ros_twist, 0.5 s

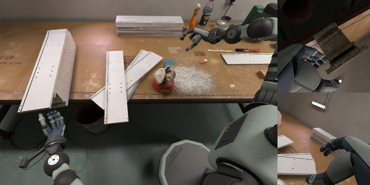R 503 -216 1043, 48 35 -80, 84 -45 30, 54, tips 12 6 105, 20 72 105, 6 73 106, -9 33 56. L 687 456 951, 87 -17 46, -40 29 87, 44, tips 13 -11 104, 17 -67 106, 4 -68 105, -10 -68 102. Camera 271 369 1428, 40 -43 -81, -72 -69 2

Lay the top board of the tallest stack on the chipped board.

right_twist: {linear: {x: 0.000, y: 0.000, z: 0.000}, angular: {x: 0.00, y: 0.00, z: 0.00}}
right_gripper: {position: 0.054}
right_thumb: {thumb_x: 0.000, thumb_y: 0.000, thumb_z: 0.000}
right_index: {index_x: 0.000, index_y: 0.000, index_z: 0.000}
right_middle: {middle_x: 0.000, middle_y: 0.000, middle_z: 0.000}
right_ring: {ring_x: 0.000, ring_y: 0.000, ring_z: 0.000}
left_twist: {linear: {x: 0.077, y: -0.003, z: 0.002}, angular: {x: 0.01, y: 0.03, z: 0.03}}
left_gripper: {position: 0.044}
left_thumb: {thumb_x: 0.000, thumb_y: 0.000, thumb_z: 0.000}
left_index: {index_x: 0.000, index_y: 0.000, index_z: 0.000}
left_middle: {middle_x: 0.000, middle_y: 0.000, middle_z: 0.000}
left_ring: {ring_x: 0.000, ring_y: 0.000, ring_z: 0.000}
